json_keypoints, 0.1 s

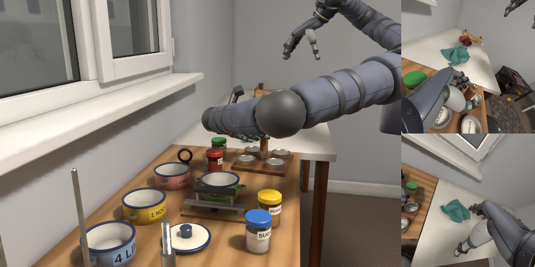R 431 -88 332, 0 0 -100, 100 0 0, 96, tips 15 -12 123, 21 106 124, 4 106 125, -13 107 122, -28 104 102. L 442 166 104, -60 -63 -50, -72 69 0, 38, tips 15 -20 125, 21 -73 125, 4 -73 125, -13 -74 122, -28 -76 109. Camera -39 1083 413, 60 -75 -28, -78 -62 -3
{"right": {"points": [431.5, -88.1, 451.7, 373.4, -88.2, 331.8, 489.4, -88.1, 331.7], "thumb": [15.0, -12.0, 123.1], "index": [21.1, 105.6, 124.2], "middle": [3.9, 106.3, 125.3], "ring": [-12.5, 106.7, 121.6], "little": [-28.2, 104.3, 102.2]}, "left": {"points": [513.3, 241.5, 164.5, 420.9, 186.1, 104.2, 462.7, 146.3, 104.5], "thumb": [15.4, -20.4, 124.5], "index": [21.1, -73.0, 125.4], "middle": [4.1, -73.5, 125.2], "ring": [-12.9, -73.6, 122.0], "little": [-27.5, -75.9, 108.9]}}

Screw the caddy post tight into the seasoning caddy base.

{"right": {"points": [431.2, -88.8, 451.8, 373.2, -88.8, 331.8, 489.2, -88.8, 331.8]}, "left": {"points": [493.0, 264.2, 152.7, 419.4, 178.4, 106.1, 460.7, 155.9, 106.0], "thumb": [15.4, -26.4, 124.5], "index": [21.1, -68.0, 125.5], "middle": [4.1, -68.4, 125.2], "ring": [-12.9, -67.6, 122.0], "little": [-27.5, -69.9, 108.9]}}
